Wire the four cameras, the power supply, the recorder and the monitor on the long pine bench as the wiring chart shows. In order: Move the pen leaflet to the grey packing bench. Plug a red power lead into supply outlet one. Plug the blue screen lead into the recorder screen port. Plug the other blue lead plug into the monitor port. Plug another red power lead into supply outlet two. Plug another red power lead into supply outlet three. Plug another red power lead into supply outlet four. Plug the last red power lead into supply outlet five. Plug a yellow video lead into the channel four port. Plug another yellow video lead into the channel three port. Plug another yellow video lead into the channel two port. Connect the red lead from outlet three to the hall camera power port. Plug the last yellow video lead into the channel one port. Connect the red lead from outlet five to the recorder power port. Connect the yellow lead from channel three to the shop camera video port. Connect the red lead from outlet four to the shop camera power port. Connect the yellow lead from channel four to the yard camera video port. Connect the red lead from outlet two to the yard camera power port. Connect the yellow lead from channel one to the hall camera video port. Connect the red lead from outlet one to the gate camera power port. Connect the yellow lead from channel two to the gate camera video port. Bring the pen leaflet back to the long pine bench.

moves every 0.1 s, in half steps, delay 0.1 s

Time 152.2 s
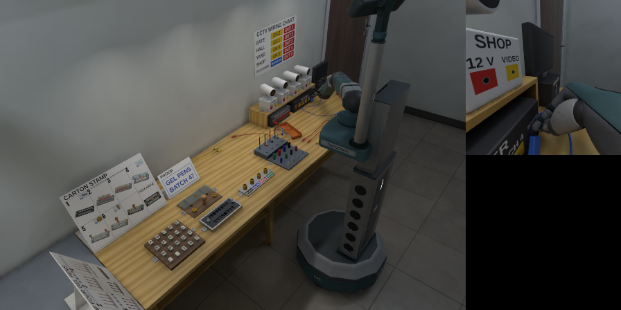C536 R627800834454570555563482575000t508546624i519536619m506544574e634716714

R499504508t509526489i502490493m500500497
R503506505t511533484i504483488m500500497
R507506498500502500500m500500497
R514506490500502500500t511527486m500500497
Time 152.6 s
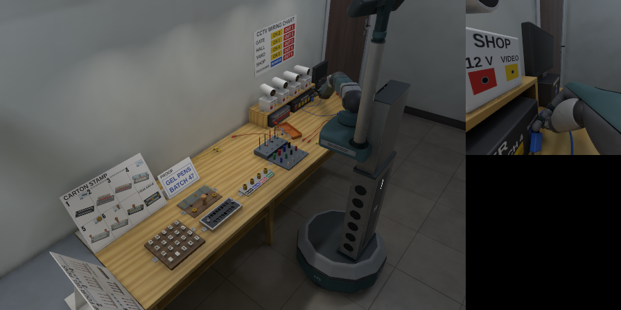C536 R627801834454569556564482575000t507553621i520535618m506546572e634716714

R514504490m500500497
R510498495i503485490m500500497
Rm500500497
R502500501500500500500m500500497
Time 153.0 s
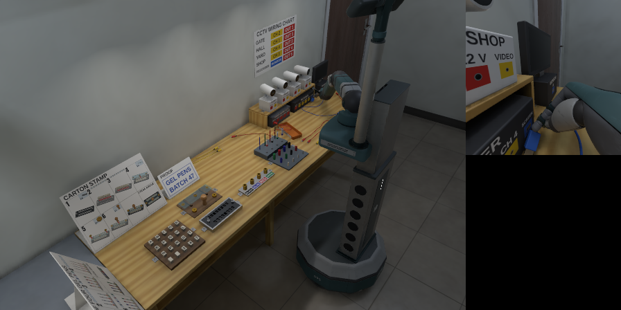C536 R629801833455569556564482574000t507554621i520535619m506548571e634715714

Rt512524487i504484489m500500497
Rm500500497
hold
hold
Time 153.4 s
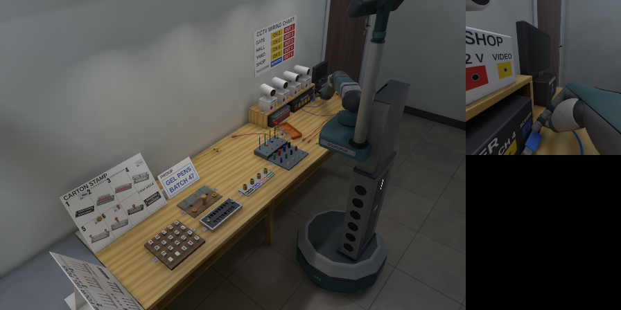C536 R630801833455569556564482574000t507556620i520534618m506549570e635715714

Rt511522489
hold
Rt508487504i497517507m500498499
Rt508487504i498518508m500496501
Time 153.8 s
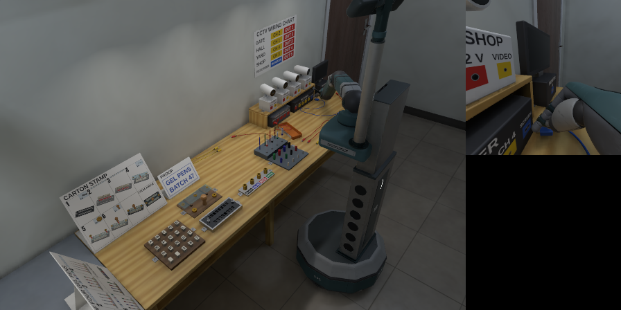C536 R630801833455569556564482574000t507555620i520534618m506549569e635715714

Rt508488503m500495502
Rt506492502
R506496494t505491502i500511503m500498502
R516492484500502500500t505486503i500516505m500499502
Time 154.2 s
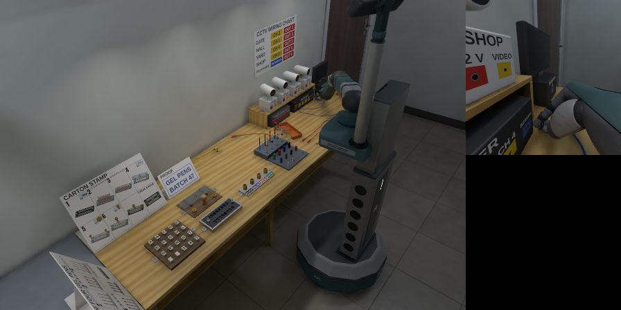C536 R630801832455569556565482574000t508547621i519544623m506544571e635714714

R530482472500504500500t504480502i500522504m500499503
R543468459500506500500t504480501i500520503
R546454456500508500500t502488500i498517501
R540448463500506500500t502495500
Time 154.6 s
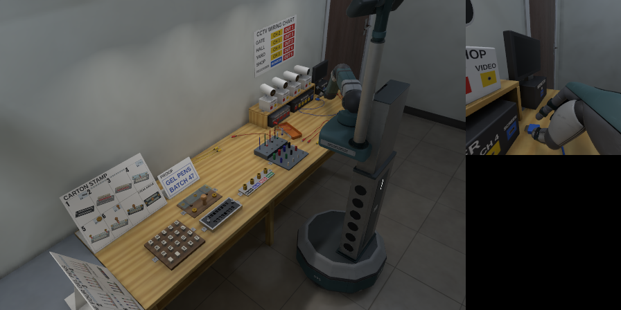C536 R637796826457569558567482572009t512528623i519562628m506543574e638705714

R527456475500504500500i498503499
R515468486i499498498
R506482496t501501501
hold
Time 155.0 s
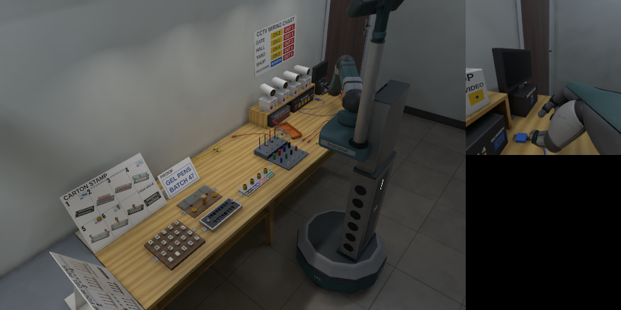C536 R643788821459569560569481570015t514525623i517567626m506543574e641692712

Ri499501500
R500500500
R501500498500500500500
R496500499i499500500
R492500499 B500500497
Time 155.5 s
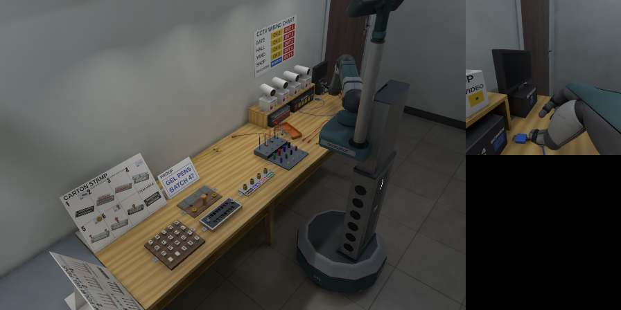C536 R642787821459569559569481570014t514526624i516568626m506543574e641691712

R491500501 B500500494
R489498501500498500500 B500500491
R485500500 B500500488
R479500500500498500500 B500500485
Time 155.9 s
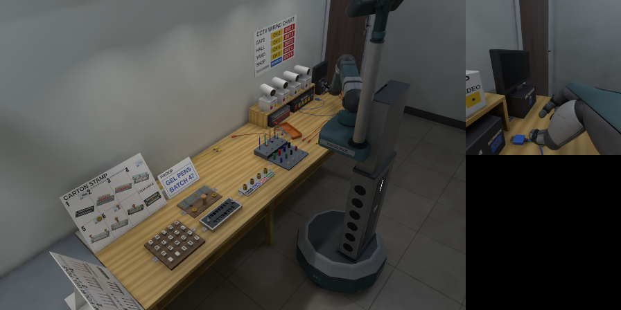C536 R644787821459569560570481569014t514526624i515568626m506543574e641691712

R473500500500496500500 B500500483
R465500500500494500500 B500500481
R458500501500494500500 B500500480
R452500502500492500500 B500500479
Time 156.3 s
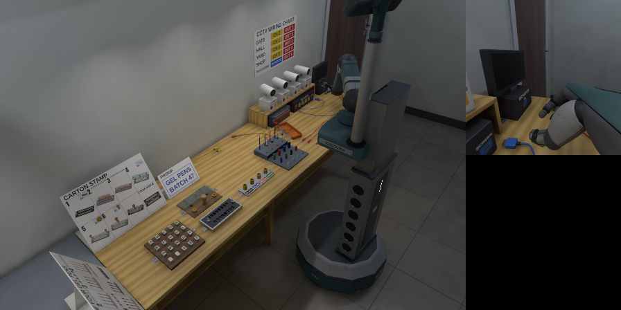C536 R649787821461569561571481568014t514526624i515568626m506543574e643690713

R448500502500492500500 B500500478
R444500502500492502500 B500500477
R442500502500492502500 B500500477
R440498503500492500500 B500500478
